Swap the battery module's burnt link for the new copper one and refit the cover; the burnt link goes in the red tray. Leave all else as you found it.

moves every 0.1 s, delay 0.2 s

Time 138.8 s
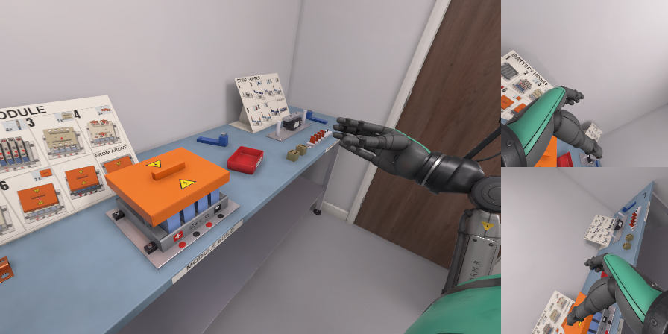C531 R548535348403492525524506597096t515488623i521606624m504606625r487607622l472604602e571607266 L432493314551483584586500448096t515512623i521394624m504394625r487393622l472396602e402577232 E471524

hold
B501498500
L500500500 B503491500
B505482500
B508472500
B511464500
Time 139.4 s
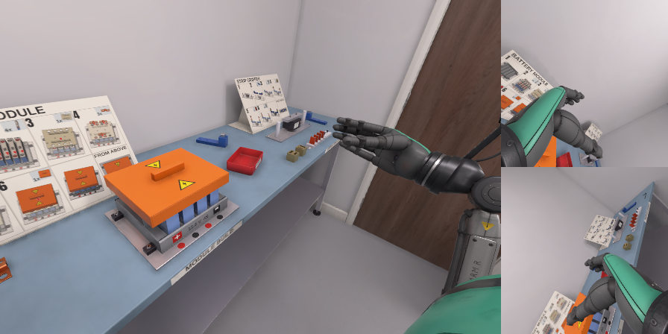C530 R548534348403492525524506597096t515488623i521606624m504606625r487607622l472604602e571607266 L432493314551482584586499449096t515512623i521394624m504394625r487393622l472396602e403577232 E471524

B514455500
B515448500
B517442500
B519437500
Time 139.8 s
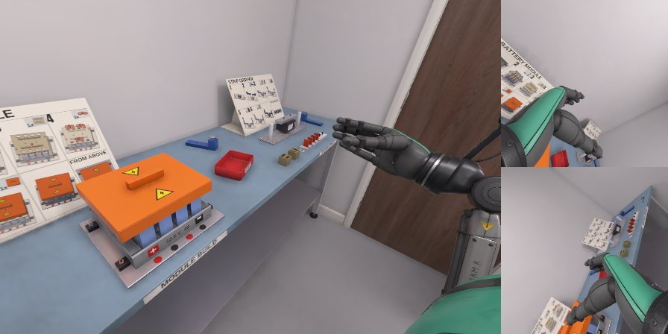C531 R548535348403492525524506597096t515488623i521606624m504606625r487607622l472604602e570607264 L432493314551483584586500448096t515512623i521394624m504394625r487393622l472396602e401577230 E471524

B520432500
B521429500
B522428500
B522428500
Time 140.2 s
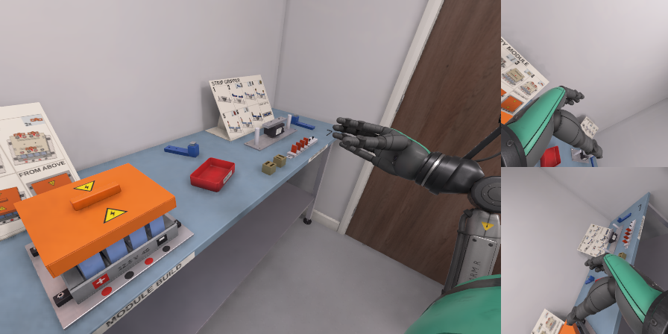C531 R548535348403492525524506597096t515488623i521606624m504606625r487607622l472604602e569607263 L432493314551483584586499448096t515512623i521394624m504394625r487393622l472396602e400577229 E471524

B521429500
B520431500
B519434500
B518439500
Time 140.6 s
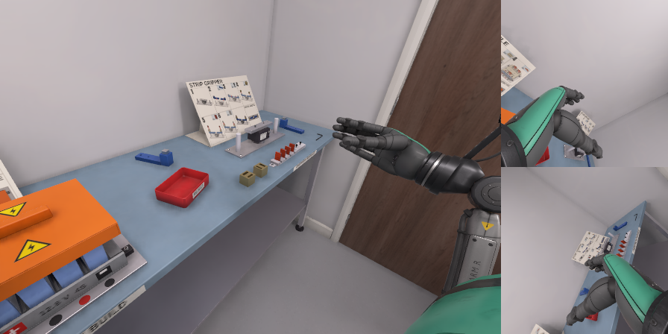C531 R548535348403492525524506597096t515488623i521606624m504606625r487607622l472604602e569607263 L432493314551483584586500448096t515512623i521394624m504394625r487393622l472396602e400577229 E471524

B517446500
B514453500
B512461500
B509469500
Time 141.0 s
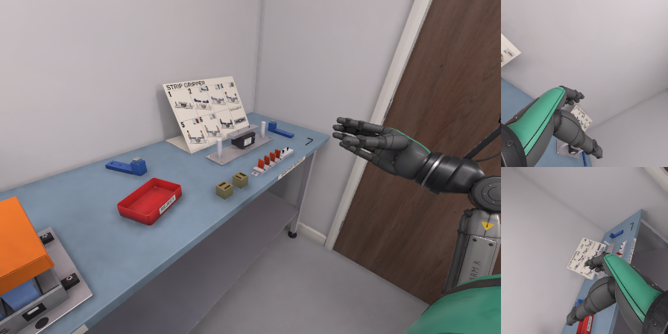C531 R548535348403492525524506597096t515488623i521606624m504606625r487607622l472604602e569607264 L432493314551483584586500448096t515512623i521394624m504394625r487393622l472396602e400577229 E471524

B507478500
B503488500
hold
hold
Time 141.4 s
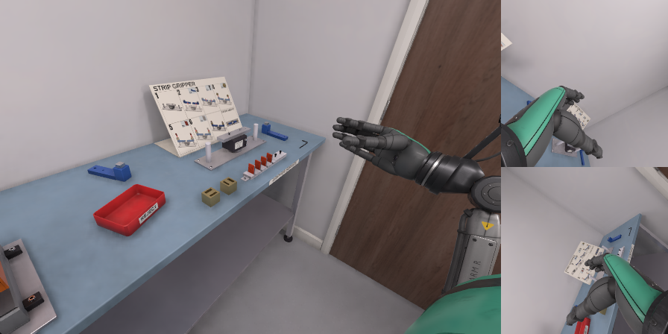C531 R548535348403492525524506597096t515488623i521606624m504606625r487607622l472604602e570607265 L432493314551483584586500448096t515512623i521394624m504394625r487393622l472396602e401577230 E471524

hold
hold
hold
hold
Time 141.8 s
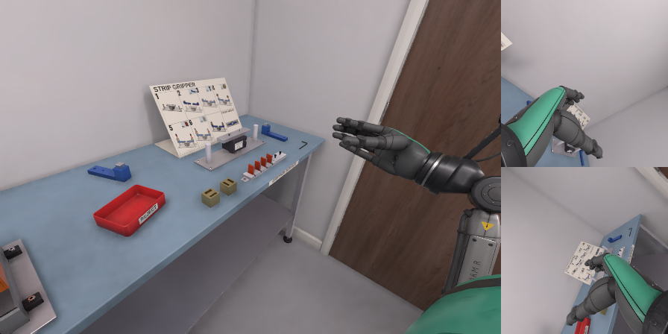C531 R548535348403492525524506597096t515488623i521606624m504606625r487607622l472604602e572607266 L432493314551483584586500449096t515512623i521394624m504394625r487393622l472396602e403577232 E471524

hold
hold
E507501
E528503
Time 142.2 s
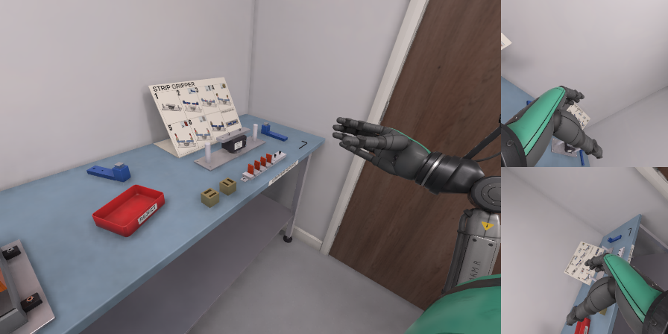C531 R548535348403492525524506597096t515488623i521606624m504606625r487607622l472604602e571607266 L432493314551483584586500448096t515512623i521394624m504394625r487393622l472396602e402577231 E471524

E560506
E596509
E626513
E646515
